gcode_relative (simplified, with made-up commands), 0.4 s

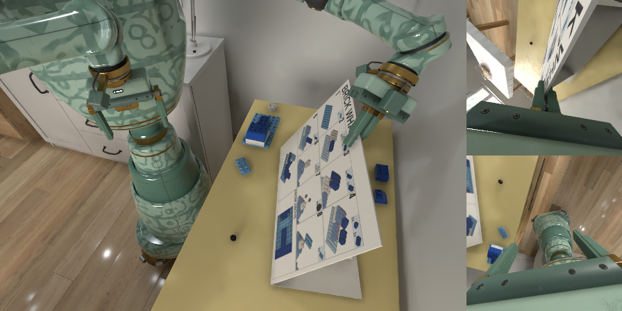R 283 35 273, 0 0 -100, 0 -100 0, 110. L 453 453 251, 27 -59 -76, 36 79 -49, 3. Base. Camera 766 148 646, -66 13 -74, 26 96 -7

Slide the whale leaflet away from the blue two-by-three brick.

T2 G91 G1 X75.9 Y-54.9 Z-1.1 A0.0 B0.0 C0.0 S0.3
